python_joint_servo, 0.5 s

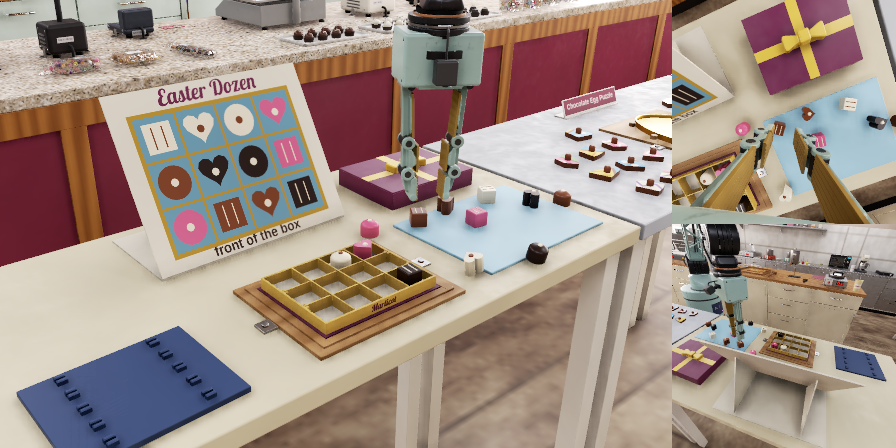R joints 37 39 94 1 46 82, 688 -494 78, 2 0 -100, -87 50 -2, 39. Torso joints 41. Base. Camera 1464 247 503, -56 -71 -42, -78 62 0
arm.servo_j([0.649, 0.681, 1.644, 0.016, 0.802, 1.436])
arm.gripper.move(0.039)
torso.move(0.041)
base.move(0.000, 0.000, 0.000)

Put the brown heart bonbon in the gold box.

arm.servo_j([0.703, 0.649, 1.737, -0.001, 0.758, 1.177])
